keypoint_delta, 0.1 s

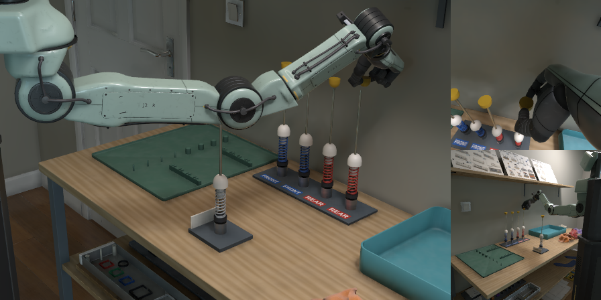R 356 578 1736, -28 87 41, 83 0 56, 11, tips 23 35 129, 23 76 130, 8 54 76, -13 51 68. Base. Camera 947, 0 40 92, 100 -1 0

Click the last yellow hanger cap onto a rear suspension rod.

R494507509509499506490499493t501516493i503482492m500500500r500499500 B500500500
